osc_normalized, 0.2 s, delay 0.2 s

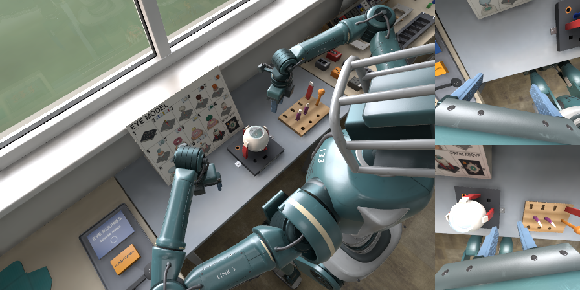R 408 -110 191, 0 0 -100, 31 -95 0, 40. L 319 316 213, 0 0 -100, -48 -88 0, 100. Base. Camera 15 417 970, 45 -27 -85, -63 -77 -9

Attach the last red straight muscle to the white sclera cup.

[0.017, -0.212, -0.001, 0.007, -0.003, -0.443, 0.28, 0.000, 0.000, 0.000, 0.000, 0.000, 0.000, -0.82, 0.000, 0.000, 0.000]
